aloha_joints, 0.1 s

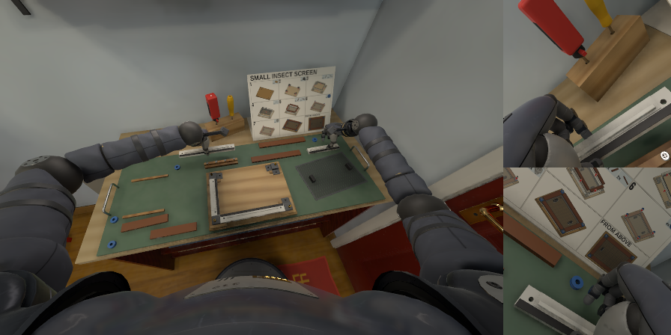R joints 41 36 -30 66 48 -57 -4, 671 -350 875, 0 0 -100, 98 19 0, 21, tips 15 22 124, 15 73 126, 6 43 74, -10 40 66, -21 39 59. L joints 66 41 -84 96 34 -70 76, 606 193 903, 0 1 -100, -98 -20 -1, 13, tips 15 -27 124, 15 -67 125, 6 -43 64, -10 -41 57, -21 -41 51. Torso joints 756. Base. Head 0 55. Camera 122 0 1456, 57 0 -82, 0 -100 0
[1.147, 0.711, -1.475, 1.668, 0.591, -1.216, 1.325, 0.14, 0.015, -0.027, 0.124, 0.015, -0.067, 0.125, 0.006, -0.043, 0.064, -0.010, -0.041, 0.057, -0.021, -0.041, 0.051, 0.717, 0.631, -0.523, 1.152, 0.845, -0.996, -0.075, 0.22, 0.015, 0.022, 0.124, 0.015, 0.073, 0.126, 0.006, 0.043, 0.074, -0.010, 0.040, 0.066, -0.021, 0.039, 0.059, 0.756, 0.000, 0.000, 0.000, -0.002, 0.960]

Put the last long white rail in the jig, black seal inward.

[1.133, 0.628, -1.475, 1.725, 0.554, -1.338, 1.403, 0.00, 0.016, -0.038, 0.122, 0.017, -0.056, 0.122, 0.006, -0.044, 0.063, -0.011, -0.042, 0.056, -0.021, -0.041, 0.051, 0.716, 0.630, -0.523, 1.153, 0.845, -0.996, -0.075, 0.23, 0.015, 0.022, 0.124, 0.015, 0.072, 0.126, 0.006, 0.044, 0.074, -0.010, 0.040, 0.066, -0.021, 0.039, 0.059, 0.756, 0.000, 0.000, 0.000, -0.002, 0.960]
